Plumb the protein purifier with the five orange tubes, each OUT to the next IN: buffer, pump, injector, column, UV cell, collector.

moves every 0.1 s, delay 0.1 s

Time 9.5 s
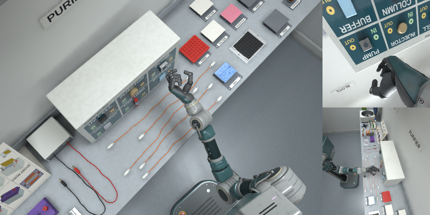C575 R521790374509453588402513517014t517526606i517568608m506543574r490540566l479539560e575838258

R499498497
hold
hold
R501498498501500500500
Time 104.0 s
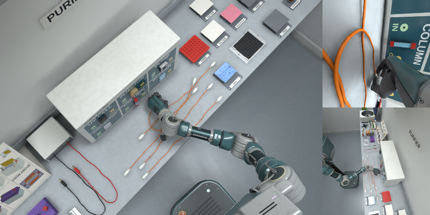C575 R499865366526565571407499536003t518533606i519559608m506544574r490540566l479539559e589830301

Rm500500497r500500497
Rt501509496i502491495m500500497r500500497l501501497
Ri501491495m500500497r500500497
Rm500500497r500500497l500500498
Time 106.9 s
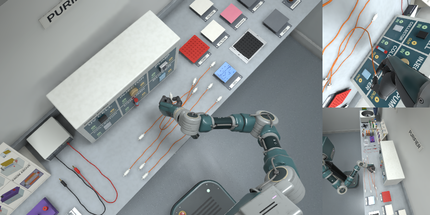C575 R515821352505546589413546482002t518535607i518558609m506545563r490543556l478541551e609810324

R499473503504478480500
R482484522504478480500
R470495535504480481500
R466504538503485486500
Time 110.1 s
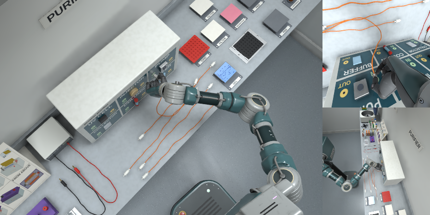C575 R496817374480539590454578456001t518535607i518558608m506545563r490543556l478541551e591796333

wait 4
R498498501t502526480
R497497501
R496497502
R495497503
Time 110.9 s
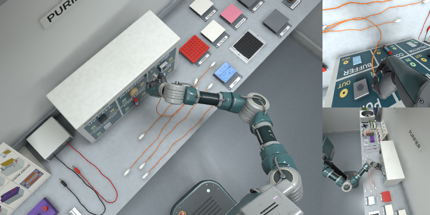C575 R495817374480539590454578456001t518535607i518558608m506545563r490543556l478541551e591796333

R495497503
hold
Rt503523483
Rt504520487i504480486
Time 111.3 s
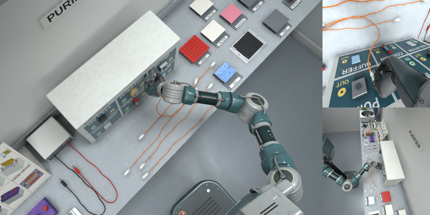C575 R493816375480539590454578456000t517542603i519552605m506545563r490543556l478541551e589796333

hold
Rt501501503i500499502m500499512r500497510l501498508
Rt501505499i500495498m500499511r500497509
R501500500t503514492i503486491m500500506r500499505l500499504
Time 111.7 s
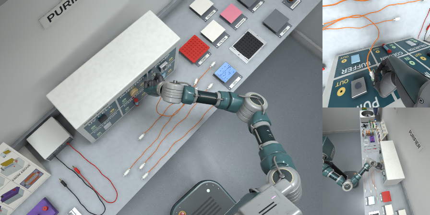C575 R494816375480539590454577457000t517542605i519552607m506543569r490541561l479540555e590796333

Rt505522483i505479482m500500497r500501497l500500498
R500499499t505523483i506478482m500500497r500500497
Rt505522482i506479482m500500497r500500497l501501498
Rm500500497r500500497l501501498
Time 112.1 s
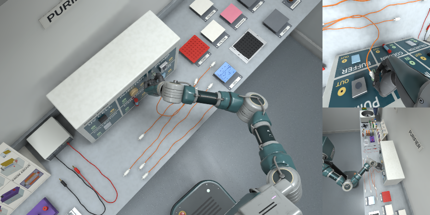C575 R494816375480539590454577457000t517543605i519551607m507543569r490540561l479539556e590796333

Ri506480482m500500497l501501498
Rt505521482m500500497r500501497l500500498
Rt505519483i506482483
Rt502509491i503491491m500500501r500500501l500500501
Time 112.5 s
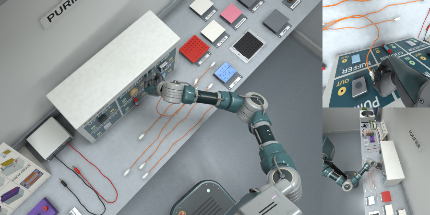C575 R494816375480539590454578457000t517543605i519552607m507543565r490541558l479540553e590796333

Rt501494499i500507499m500500504r500499504l500500503
R500500498t500483502i499517502l500499503
Rt500484503i499517503m500500503
Ri499511502m499500506r500500502l501498503
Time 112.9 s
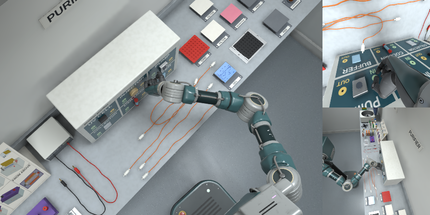C575 R494816375480539590454578457005t517533605i519562607m507543569r490540562l478540556e590796333

Ri499502500r500500502
Rt500500501r500500502l500500502
Rt500501500i500498500r500500502l500500501
Rr500500502l500501501
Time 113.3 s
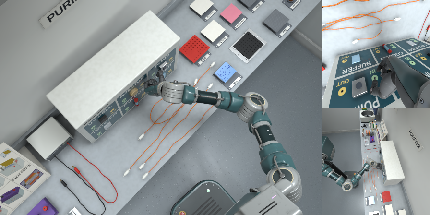C575 R494816375480539590454578457014t517526606i518568608m506543574r490540564l479539558e590796333

Rt500501500r500500502
Rt500501500i500499500
hold
R501499498501498501500t500501500
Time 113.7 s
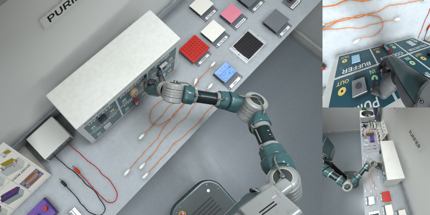C575 R494816375480539590454578457012t517528606i518566608m506543575r490540566l479539559e590796333

R502499497502496502500t500501500i499499499
R503500497503495503500
R502500497504493504500i500499500
R502501497505491504500
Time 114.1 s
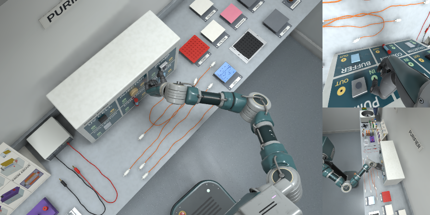C575 R494816374472534590454577456011t517528606i517566608m506543575r490540566l479539559e595797333

R504502499505491504500
R504502500504491504500
R504503501504492504500
R504503502503495503500
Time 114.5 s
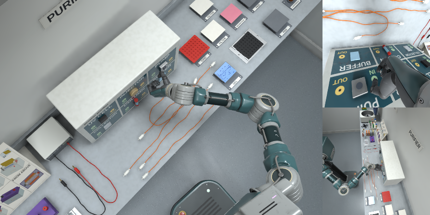C575 R495817374458526587455577456011t517529606i518566608m506543575r490540566l479539559e603797333

R503503501502497502500
R502501501
hold
R500500499
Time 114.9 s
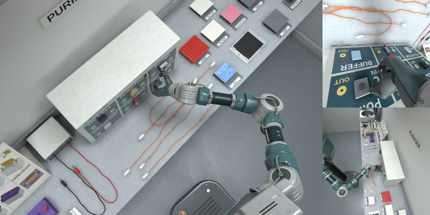C575 R496818375456524586455577456011t517529606i518566608m506543575r490540566l479539559e605798333

hold
hold
hold
hold
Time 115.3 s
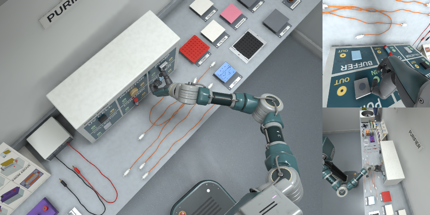C575 R496818375456524586455577456011t517529606i518566608m506543575r490540566l479539559e605798333

hold
hold
hold
hold
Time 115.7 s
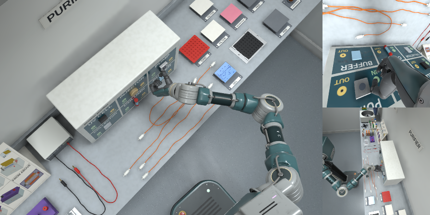C575 R496818375456524586455577456011t517529606i518566608m506543575r490540566l479539559e605798333

hold
R499499498
hold
hold
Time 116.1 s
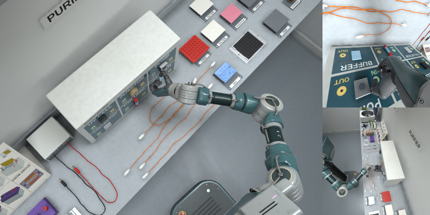C575 R496818375456524586455577456011t517529606i518566608m506543575r490540566l479539559e605798333

hold
hold
hold
hold
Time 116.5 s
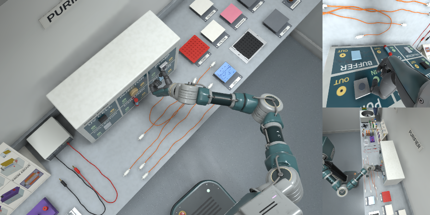C575 R496818375456524586455577456011t517529606i518566608m506543575r490540566l479539559e605798333

hold
hold
hold
hold
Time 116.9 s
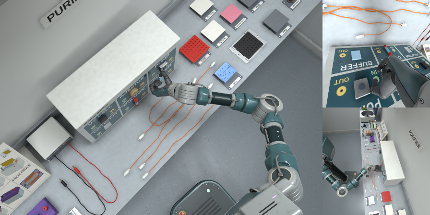C575 R496818375456524586455577456011t517529606i518566608m506543575r490540566l479539559e605798333

hold
hold
hold
hold
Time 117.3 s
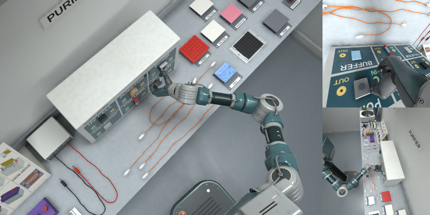C575 R496818375456524586455577456011t517529606i518566608m506543575r490540566l479539559e605798333

R500494490t500498500i500502499
R501489479
R510488467t500498500
R522491460500501500500i499501500
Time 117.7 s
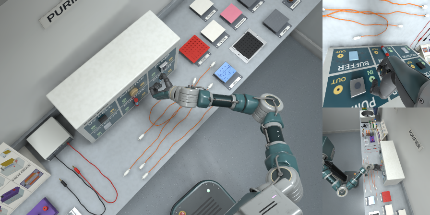C575 R497815370455524586455577456013t517527606i518567607m506543575r490540566l479539559e605798333

R529498462497507505500
R528505470495514510500
R518512486493519513500
R507517502492522515500
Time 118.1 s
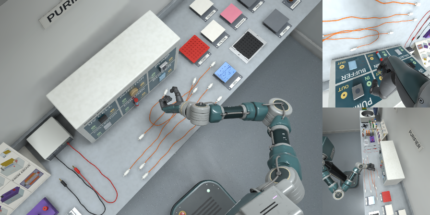C575 R509816356468525591438568460014t517527606i517568607m506543575r490540566l479539559e615803328

R500520510492523516500
R499520512492523516500
R498521511492523515500
R497522510492523515500
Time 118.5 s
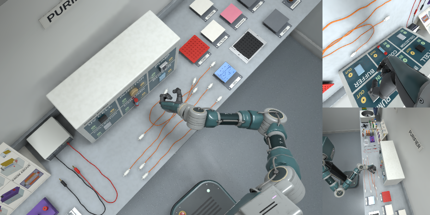C575 R510826362494533594414546478014t517527606i517568607m506543575r490540566l479539559e611814320

R496523510493523516500
R496524510493523516500
R496524510492523516500
R495524511492523516500
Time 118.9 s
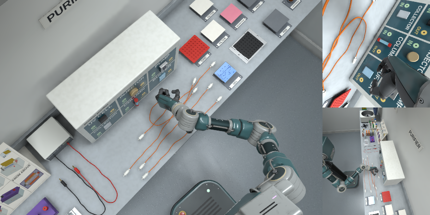C575 R509837367517546587403522507014t517527606i517568607m506543575r490540566l479539559e603824310

R495524511492523516500
R496526511493522515500
R496529510494518513500
R496532507495514510500
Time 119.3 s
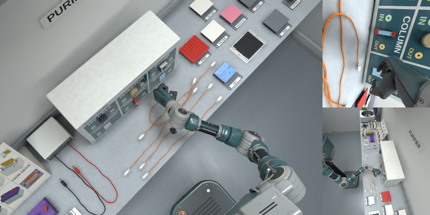C575 R508847372530559575406505533014t517527606i517568607m506543575r490540566l479539559e595829304

R497529504498508505500
R497523501
R498512499500500501500
hold
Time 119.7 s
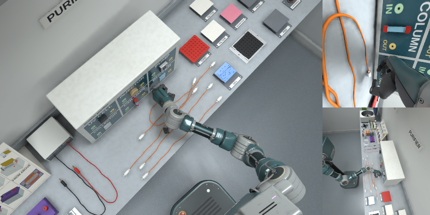C575 R507859373533564569410500543014t517527606i517568607m506543575r490540566l479539559e589831299

hold
R500499499
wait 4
R500506500
R500513501
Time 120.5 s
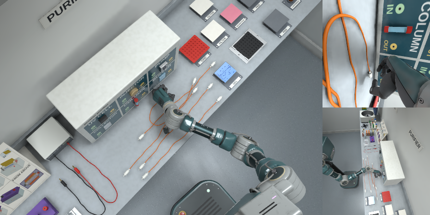C575 R507859374532565569410500543014t517527606i517568607m506543575r490540566l479539559e589831299

R499515500
R499512498
R500506498
hold
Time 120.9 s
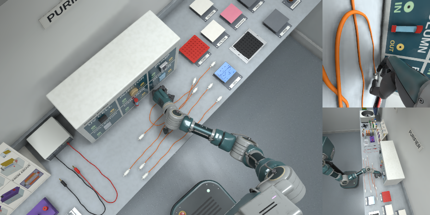C575 R506865374532565569410500543014t517527606i517568607m506543575r490540566l479539559e589831298

R500499499
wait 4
Rt500505500i500496500
hold
Ri500495500
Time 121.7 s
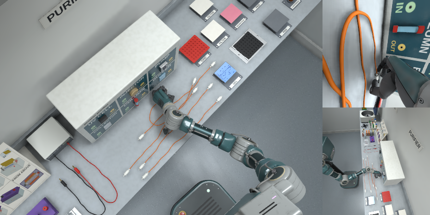C575 R506865374532565569410500543011t517529606i517566608m506543575r490540566l479539559e589831298

Ri500495500
Ri500495500
Rt500501500i500495500
Rt500502500i500495500
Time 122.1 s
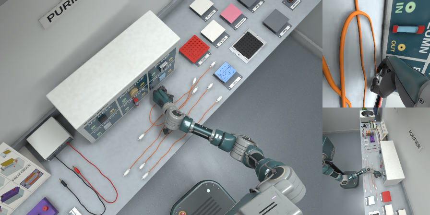C575 R506865374532565569410500543006t517532606i518562608m506543574r490540566l479539559e589831298

Rt501503500i501495500
Rt500501500i500499500
Rt501502498i501497497m500500499r500500499
Rt500506496i501493495m501500497r500500497l500500498
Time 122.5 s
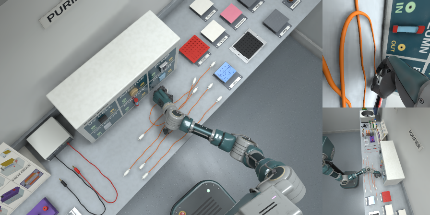C575 R506865374532565569410500543003t517533607i518559609m506543574r490540566l479539559e589831298

Rt501508496i502491495l501500497
Rm500500497r500500497
Rt501509496i502490495m500500497r500500497l501501498
Rm500500497r500500497l500500498
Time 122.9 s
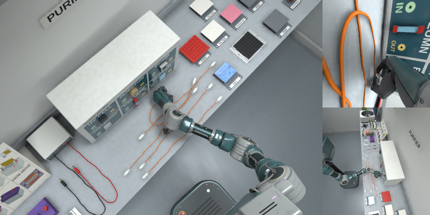C575 R506865374532565569410500543002t518534606i519558608m507543571r490540563l479539557e589831298

Rm500500497r500500497l500500498
hold
Rm500500497r500501497l500501498
hold
Rm500500497l500501498
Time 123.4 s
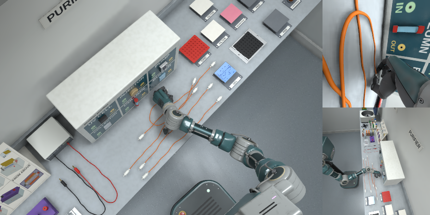C575 R506865374532565569410500543002t518534606i519558608m506543566r490541558l479540553e589831298

Rr499501498l500501498
hold
Rm500501499r500501499l500501499
hold
Rm500501499r500502499
R500495499t502515492i503485490m500501500r499501500l500500501
R500486499501499500500t503523486i505478484
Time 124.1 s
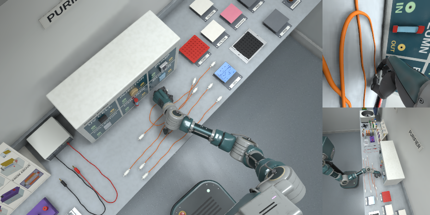C575 R506865374532565569410500543002t518534606i519558608m506544563r490543556l478542551e589831298

R501474498501495497500t503525484i505477482
R503466497502489491500t503525483i506476482l501500500
R507461492503484486500m500500499
R512460484503480483500t503525482l500500499
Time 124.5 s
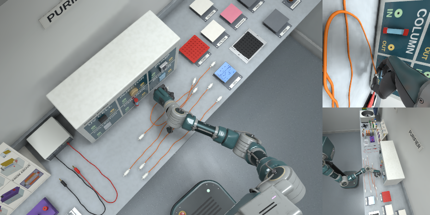C575 R507854373530560574406507532002t518534606i518558608m506545564r489543556l478542552e592830301

R517459477503479483500i506476481
R522460471503478483500
R524461467503478482500
R525461466504479481500
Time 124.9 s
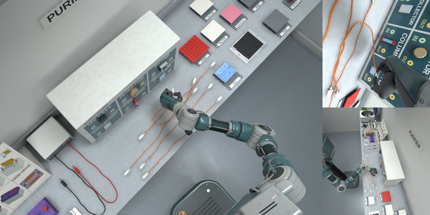C575 R516834362516548586406534498002t518534607i518558609m506545563r489543556l478542551e608822312

R521463470504479482500
R513467478503479482500
R501472490503479482500
R488478503503479482500
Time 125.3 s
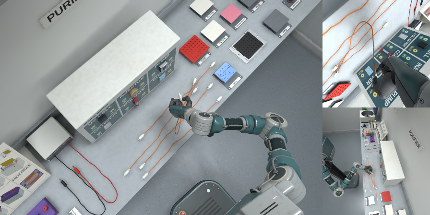C575 R521820352499541591423558473002t518534607i518558609m506545563r489543556l478542551e614812321

R475483516503479482500
R465488526502480483500
R462494530502483486500
R465501530502488491500
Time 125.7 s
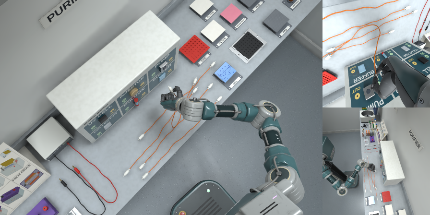C575 R507815363482539590450576457002t518534607i518558609m506545563r489543556l478542551e601803330

R472505525501494495500
R481506518
R489505510500499500500
R496502504
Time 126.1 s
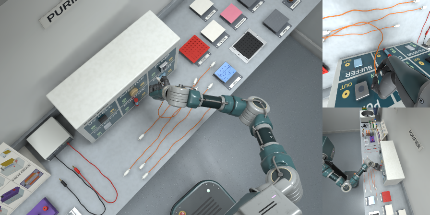C575 R498817372479540589456578455002t518534607i518558609m506545563r489543556l478542551e592801331

hold
R500499498
hold
hold
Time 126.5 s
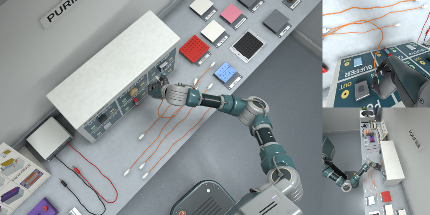C575 R498817372479539589456578455002t518534607i518558609m506545563r489543556l478542551e592801331

hold
hold
hold
hold
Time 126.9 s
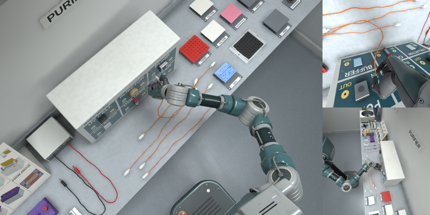C575 R498817372479539589456578455002t518534607i518558609m506545563r489543556l478542551e592801331

hold
hold
hold
hold
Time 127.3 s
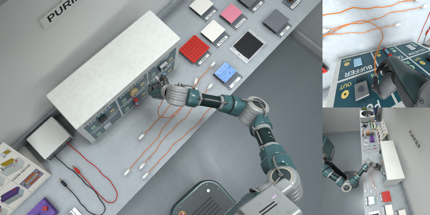C575 R498817372479539589456578455002t518534607i518558609m506545563r489543556l478542551e592801331

hold
R498499500500501499500t502525482i506475480r500501499
R497499501499501499500
R496499502499501499500
